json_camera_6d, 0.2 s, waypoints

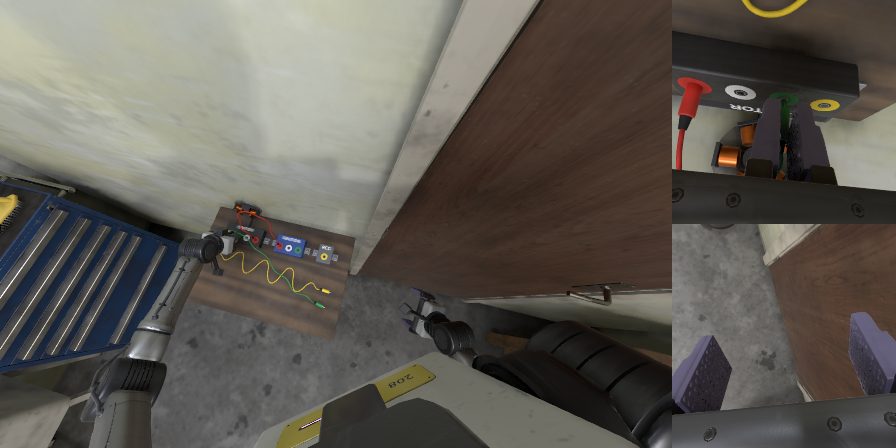R 249 268 726, -26 -9 96, 30 -95 0, 94. L -381 49 825, 12 -16 98, -97 -22 8, 10. Base. Camera 857, 0 -34 -94
{"right": {"position": [0.249, 0.268, 0.726], "rotation": [-0.917, -0.291, -0.273, 0.304, -0.953, -0.004], "gripper": 0.094}, "left": {"position": [-0.381, 0.049, 0.825], "rotation": [-0.206, 0.961, 0.185, -0.971, -0.224, 0.079], "gripper": 0.010}, "base": [0.000, 0.000, 0.000]}

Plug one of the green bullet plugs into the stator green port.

{"right": {"position": [0.249, 0.268, 0.726], "rotation": [-0.917, -0.291, -0.273, 0.304, -0.953, -0.004], "gripper": 0.094}, "left": {"position": [-0.381, 0.053, 0.830], "rotation": [-0.206, 0.961, 0.185, -0.971, -0.224, 0.080], "gripper": 0.000}, "base": [0.000, 0.000, 0.000]}
